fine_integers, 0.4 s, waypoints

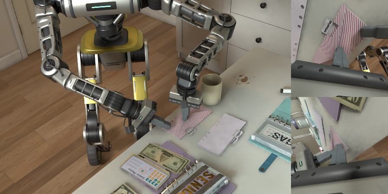R 497 218 16, 8 83 -55, -5 -55 -84, 0. L 459 289 15, -1 -3 -100, -43 -90 3, 0. Camera 1513 172 976, -78 -2 -63, 3 100 -6
49707,21838,1571,-21483,936,-555,0,45890,28914,1522,30351,-6805,-51,0

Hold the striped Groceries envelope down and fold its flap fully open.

49664,21741,788,-21637,947,-497,97,46245,29300,2531,32665,-7372,845,0
